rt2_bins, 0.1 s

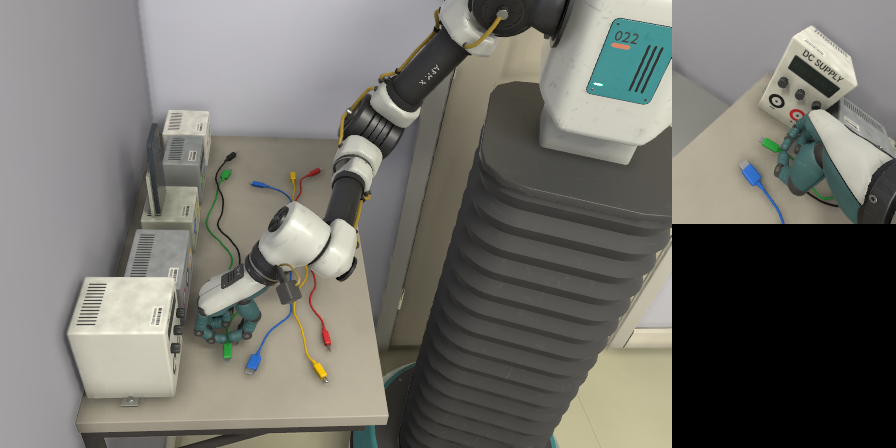R 367 -474 25, 12 4 -99, 40 -92 1, 0, tips 18 36 105, 19 52 107, 7 44 66, -10 42 58, -22 41 53. Base. Camera 902 -212 786, -74 -15 -65, -27 96 9

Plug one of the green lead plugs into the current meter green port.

0 127 128 136 129 126 125 255 128 128 128 128 128 128 128 128 128 128 128 128 128 128 128 128 128 128
